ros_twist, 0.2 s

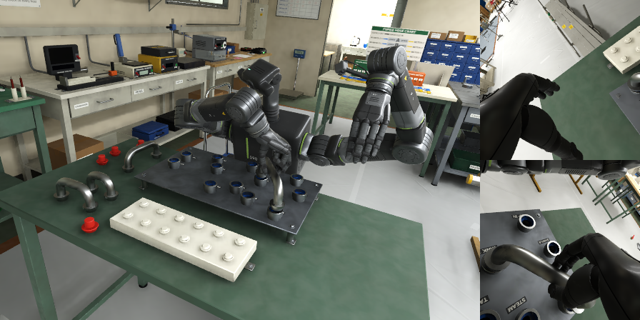R 452 149 1002, 0 0 -100, -58 82 0, 18, tips 14 27 124, 23 60 125, 6 61 126, -10 43 56, -22 42 51. L 473 356 1134, 0 0 -100, -100 0 0, 96, tips 15 12 123, 21 -106 124, 4 -106 125, -13 -107 122, -28 -104 102. Base. Camera 1240 398 1411, -83 -37 -43, -44 89 8

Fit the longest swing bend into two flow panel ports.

right_twist: {linear: {x: -0.001, y: -0.006, z: -0.001}, angular: {x: 0.00, y: 0.00, z: 0.00}}
right_gripper: {position: 0.004}
right_thumb: {thumb_x: 0.000, thumb_y: 0.000, thumb_z: 0.000}
right_index: {index_x: 0.000, index_y: 0.000, index_z: 0.000}
right_middle: {middle_x: 0.000, middle_y: 0.000, middle_z: 0.000}
right_ring: {ring_x: 0.000, ring_y: 0.000, ring_z: 0.000}
right_little: {little_x: 0.000, little_y: 0.000, little_z: 0.000}
left_twist: {linear: {x: 0.000, y: 0.000, z: 0.000}, angular: {x: 0.00, y: 0.00, z: 0.00}}
left_gripper: {position: 0.096}
left_thumb: {thumb_x: 0.000, thumb_y: 0.000, thumb_z: 0.000}
left_index: {index_x: 0.000, index_y: 0.000, index_z: 0.000}
left_middle: {middle_x: 0.000, middle_y: 0.000, middle_z: 0.000}
left_ring: {ring_x: 0.000, ring_y: 0.000, ring_z: 0.000}
left_little: {little_x: 0.000, little_y: 0.000, little_z: 0.000}
cmd_vel: {linear: {x: 0.000, y: 0.000}, angular: {z: 0.00}}
